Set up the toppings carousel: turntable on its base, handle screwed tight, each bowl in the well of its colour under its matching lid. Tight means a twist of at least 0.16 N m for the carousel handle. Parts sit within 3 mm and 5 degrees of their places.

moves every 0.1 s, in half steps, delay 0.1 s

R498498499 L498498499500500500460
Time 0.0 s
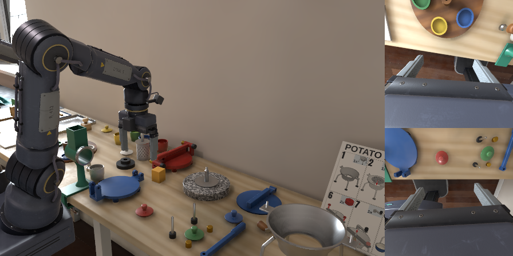C520 R463613499500600500580500441110e426526436 L340619611500600500580500441110e307528547

L510510513500498500460
L523530538500496500460
R500500497 L536548559500494500500
L545556571500492500460
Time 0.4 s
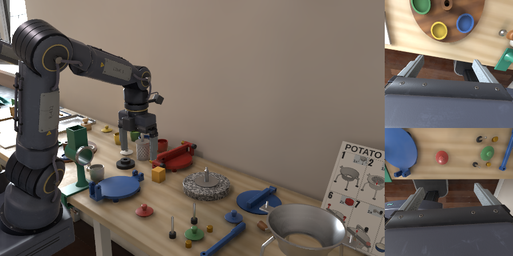C520 R463613499500600500580500441110e426526436 L343624616500600499581500442100e310530552

L551560577501492498469
L549560575501492498500
L545568571503492500500
L538576563503492500500
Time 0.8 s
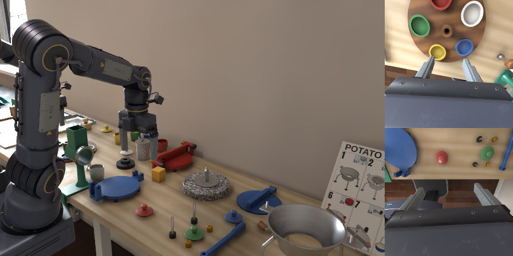C520 R463613499500600500580500441110e426526436 L354637633500600499585500447062e321540570

L526572543501492498500
L513564522500494500500
L505542507
hold
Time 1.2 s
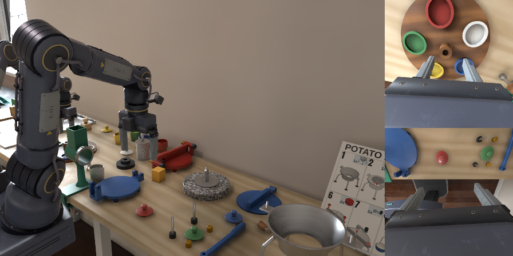C520 R463613499500600500580500441110e426526436 L359652641500600499587500451062e329552581

hold
hold
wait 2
L498498496
hold
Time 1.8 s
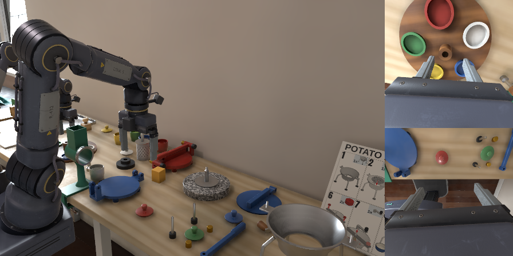C520 R463613499500600500580500441110e426526436 L359653641500600500587500451062e329553582

hold
L497502500
L493522505
L489546509
